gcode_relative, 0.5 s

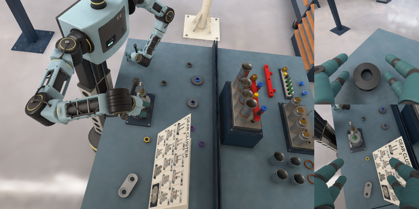R 420 -290 1356, -10 50 -86, 98 19 0, 79, tips 19 -48 131, 19 48 131, -19 48 131, -19 -48 131. L -17 315 898, -72 48 -50, 55 83 0, 66, tips 18 41 131, 19 -41 131, -19 -41 131, -19 41 131. Base. Camera 712 -687 2113, -25 49 -83, 87 50 3

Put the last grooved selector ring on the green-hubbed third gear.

T1 G91 G1 X0.1 Y-0.3 Z-0.1 A0.0 B0.0 C0.0 S79.6
T2 G91 G1 X-2.0 Y1.8 Z-5.3 A0.0 B0.0 C0.0 S35.9
T2 M100 (thumb) 0.0 -10.4 -0.9
T2 M100 (index) 0.0 13.0 -1.8
T2 M100 (middle) 0.0 13.0 -1.6
T2 M100 (ring) 0.0 -13.1 -1.6
